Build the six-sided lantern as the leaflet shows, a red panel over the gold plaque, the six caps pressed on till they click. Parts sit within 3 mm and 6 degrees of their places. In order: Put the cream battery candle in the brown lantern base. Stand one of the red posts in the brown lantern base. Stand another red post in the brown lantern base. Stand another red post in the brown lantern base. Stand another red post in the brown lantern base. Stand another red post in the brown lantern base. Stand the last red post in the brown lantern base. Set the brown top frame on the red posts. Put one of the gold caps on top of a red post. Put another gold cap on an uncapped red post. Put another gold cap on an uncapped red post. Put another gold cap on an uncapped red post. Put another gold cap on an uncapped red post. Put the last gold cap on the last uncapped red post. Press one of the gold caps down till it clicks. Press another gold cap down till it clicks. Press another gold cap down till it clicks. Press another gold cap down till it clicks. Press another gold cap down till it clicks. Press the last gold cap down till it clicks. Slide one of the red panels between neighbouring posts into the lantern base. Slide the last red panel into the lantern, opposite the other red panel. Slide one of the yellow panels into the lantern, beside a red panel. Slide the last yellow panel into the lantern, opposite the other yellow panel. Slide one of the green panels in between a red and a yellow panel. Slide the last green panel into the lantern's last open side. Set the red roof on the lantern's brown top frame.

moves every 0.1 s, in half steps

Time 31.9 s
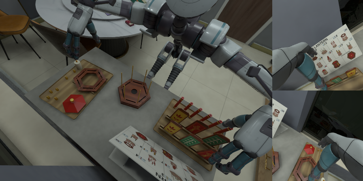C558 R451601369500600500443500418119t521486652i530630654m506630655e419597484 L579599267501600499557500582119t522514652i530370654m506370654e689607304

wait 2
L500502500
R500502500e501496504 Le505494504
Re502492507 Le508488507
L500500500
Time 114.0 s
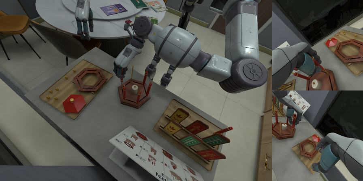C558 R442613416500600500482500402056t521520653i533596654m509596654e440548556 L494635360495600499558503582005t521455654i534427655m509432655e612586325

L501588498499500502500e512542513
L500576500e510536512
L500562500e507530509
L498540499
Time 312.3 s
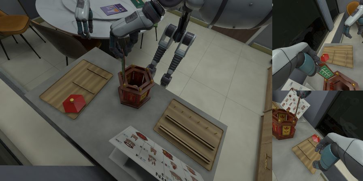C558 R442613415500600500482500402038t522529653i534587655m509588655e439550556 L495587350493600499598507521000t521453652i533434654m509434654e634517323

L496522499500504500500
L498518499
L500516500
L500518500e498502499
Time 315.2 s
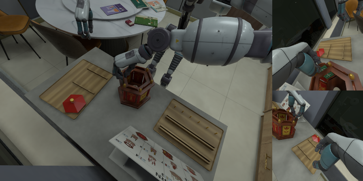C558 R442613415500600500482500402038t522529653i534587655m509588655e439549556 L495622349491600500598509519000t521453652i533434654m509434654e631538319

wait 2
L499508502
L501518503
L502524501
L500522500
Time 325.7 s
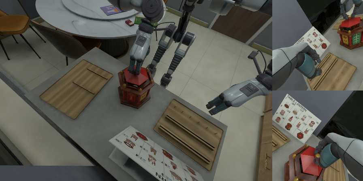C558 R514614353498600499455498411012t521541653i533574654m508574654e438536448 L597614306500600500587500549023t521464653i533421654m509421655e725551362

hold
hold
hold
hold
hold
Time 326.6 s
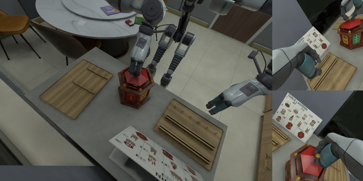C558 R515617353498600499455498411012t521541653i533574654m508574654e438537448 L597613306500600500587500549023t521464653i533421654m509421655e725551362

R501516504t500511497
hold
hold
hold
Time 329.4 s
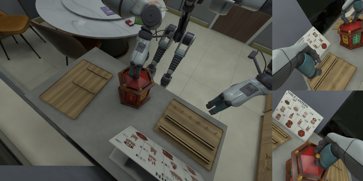C558 R515622353498600499454498411021t521537653i534578655m508579654e438541447 L597613306500600500587500549023t521464653i533421654m509421655e725551362

R499480502t501489500i500512500m500511500
R496466505t501489500i500511500m500511500
R490460511t500489500i500511500m501511500
R472458526t500488500i500511500m501511500e484472545
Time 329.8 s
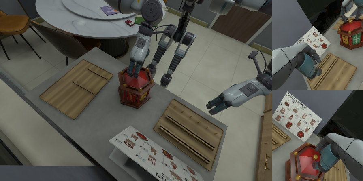C558 R514618354498600499454498411045t521525653i534591655m509591654e437538449 L597613306500600500587500549023t521464653i533421654m509421655e725551362

R451462542t500489500i500511500m500511500e474474572
R432462559m500507500e466478600
R423464568e464486619
R417464572i500501500e468488631
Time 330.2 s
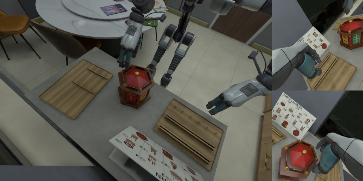C558 R502609364498600498454498411069t521513653i534603655m509603654e431533467 L597613306500600500587500549023t521464653i533421654m509421655e725551363

R416468574e476494634
R417470572500502500500e481498636
R419476571e490504630
R427478563e496506618
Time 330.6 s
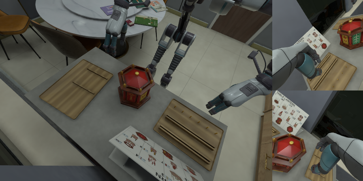C558 R485603379498600498454497411070t521513653i534603655m509603654e427533494 L597614306500600500587500549023t521464653i533421654m509421655e725551363

R439478552
R459490538
R473494522
R486498510
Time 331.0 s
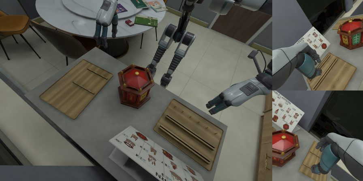C558 R475600387498600498454497411070t521513653i534603655m509603654e427535510 L597613306500600500587500549023t521464653i533421654m509421655e725551363

hold
hold
hold
hold
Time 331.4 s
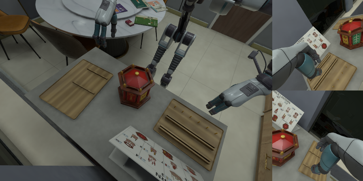C558 R475600388498600498454498411070t521513653i534603655m509603654e427535511 L597613306500600500587500549023t521464653i533421654m509421655e725551362

hold
hold
hold
hold
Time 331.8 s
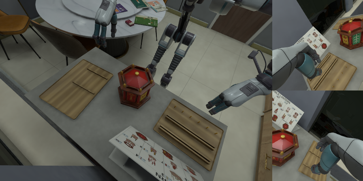C558 R475600388498600498454498411070t521513653i534603655m509603654e427535511 L597613306500600500587500549023t521464653i533421654m509421655e725551362

hold
hold
hold
hold
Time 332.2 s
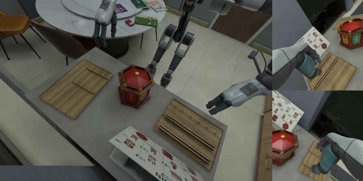C558 R475600388498600498454498411070t521513653i534603655m509603654e427535511 L597613306500600500587500549023t521464653i533421654m509421655e725551362

done
